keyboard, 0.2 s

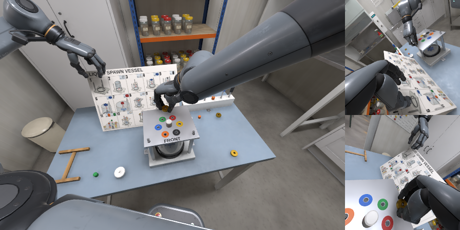R -32 343 345, -5 100 1, -79 -4 61, 19, tips 12 27 123, 25 62 124, 6 64 124, -14 43 56. L -330 259 461, 0 100 0, -99 0 -17, 40, tips 16 -18 123, 26 -75 125, 6 -75 125, -13 -40 67. Base. Head 10 48. Camera 540, 0 75 67, 100 0 0

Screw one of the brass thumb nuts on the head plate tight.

R> d1 r1 w2 e15 x15 thumb 1 0 0
